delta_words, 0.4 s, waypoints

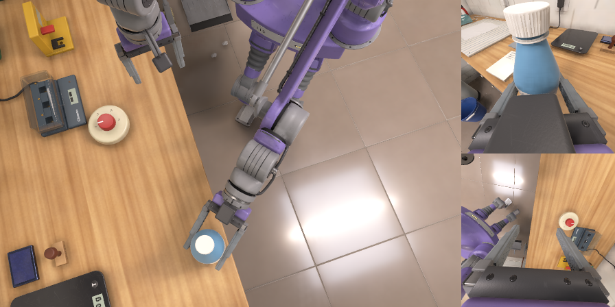R -147 676 362, 0 100 0, -92 0 -39, 80. L -65 862 14, -48 42 -77, -85 1 53, 71. Camera 1851, -1 96 27, 100 1 0

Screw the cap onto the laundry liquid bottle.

R away 1 tipaway 0 L right 1 down 1 near 1 tipaway 0 open 9
